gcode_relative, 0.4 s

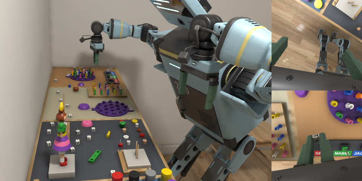R 251 -698 133, 0 1 -100, -8 -100 -1, 13. L 321 244 280, 0 0 -100, 0 -100 0, 110. Base. Camera 876 809 576, -49 -80 -35, -86 50 8

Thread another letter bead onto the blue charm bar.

T1 G91 G1 X-66.7 Y-70.1 Z0.4 A0.1 B-0.3 C-6.1 S6.9
